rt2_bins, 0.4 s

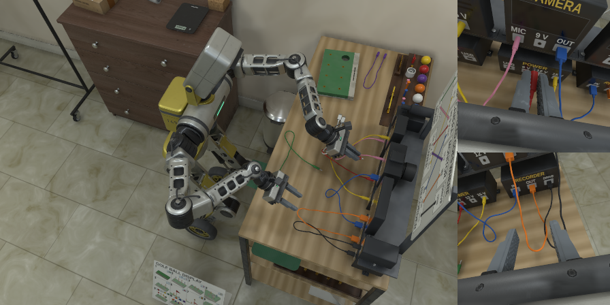R 500 -241 1005, 82 -2 -57, -2 -100 0, 45. L 659 15 1011, 82 1 -58, 0 -100 -1, 11. Base. Camera 582 -847 2292, -26 47 -84, 93 37 -7

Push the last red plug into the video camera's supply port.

0 128 128 128 128 128 128 152 164 125 113 128 128 125 255 128 128 128
